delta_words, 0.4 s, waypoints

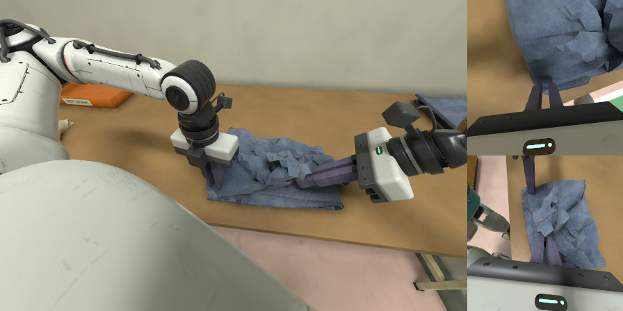R 169 317 207, -56 79 26, 42 0 91, 7. L -49 362 226, 6 100 -1, 93 -6 -37, 15. Base. Head 35 48. Camera 1184, 0 74 67, 100 0 0

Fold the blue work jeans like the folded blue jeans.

R right 3 tipaway 0 open 15 L left 1 down 2 tipleft 1 close 1 B500500500
